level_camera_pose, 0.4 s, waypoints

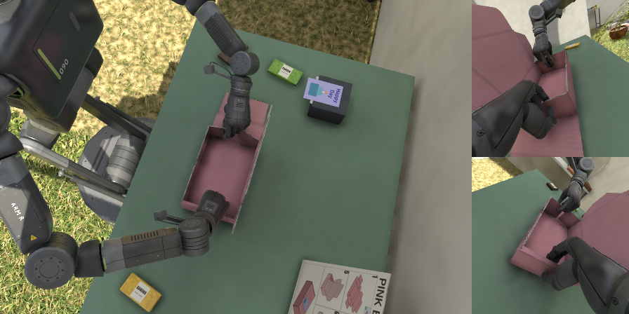R -42 1107 223, 0 100 2, 38 -2 93, 12, tips 15 28 124, 23 54 124, 6 56 123, -10 42 52, -22 41 51. L 2 1112 466, -25 93 -27, -7 26 96, 0, tips 18 -42 104, 18 -55 109, 7 -46 63, -10 -42 56, -22 -41 51. Base. Camera 1153, 3 94 33, 100 -3 0
R490777306500600502538498593012t500500500i500500500m500500500r500500500l500500500 L501778366475593473493526596000t500500500i500500500m500500500r500500500l500500500 B500500500

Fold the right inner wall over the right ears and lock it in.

R489777305502600504538496593013t500506500i501507502m500506502r499498514l500498507 L500780367475593475494525597000t502484491i505520485m500501500r500500501
